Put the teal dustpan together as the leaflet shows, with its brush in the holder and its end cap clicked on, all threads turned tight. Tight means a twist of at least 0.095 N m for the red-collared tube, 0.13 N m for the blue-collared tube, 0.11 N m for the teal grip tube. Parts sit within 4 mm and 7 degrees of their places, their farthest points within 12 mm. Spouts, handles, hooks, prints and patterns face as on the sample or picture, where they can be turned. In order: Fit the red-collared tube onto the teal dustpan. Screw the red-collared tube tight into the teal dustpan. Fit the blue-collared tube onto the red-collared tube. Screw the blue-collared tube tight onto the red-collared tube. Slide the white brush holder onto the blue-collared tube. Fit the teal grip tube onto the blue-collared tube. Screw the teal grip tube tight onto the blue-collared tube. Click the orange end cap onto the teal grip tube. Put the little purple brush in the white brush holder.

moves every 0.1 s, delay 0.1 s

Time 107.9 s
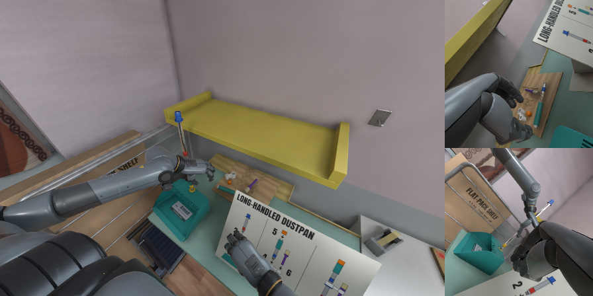C538 R506639298470574560446435554000t515542622i524551625m506552625r487551621e613592227 L482630360512597523407519469044t517483624i526423625m506423624r485423621e387578281 E529538

L534532522499484501500
L534530526498484502500
R501500500t501499500 L533529530497484502500
L530527535496483501500
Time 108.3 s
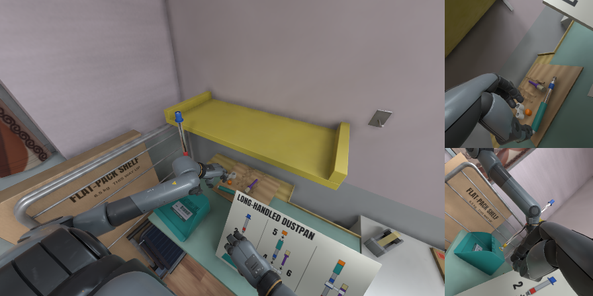C538 R506639298470574560446435554000t515542622i524551625m506552625r487551621e613592227 L498645371505598521418516445044t517483624i526423625m506423624r485423621e407604291 E529538

L526525538496484501500
L521524541495485501500
L517523544494484500500
L516521545493484499500
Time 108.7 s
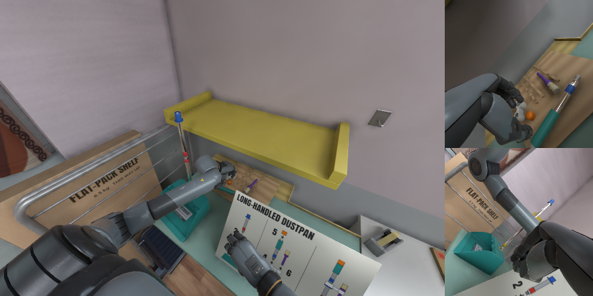C538 R506639298470574560446435554000t515542621i524551625m506552625r487551621e613592227 L508656388501599513433511426044t517483624i526423625m506423624r485423621e429612300 E529538

L516519545493484499500
L515516544494484500500
L514514539494485500500
L510510530495488500500
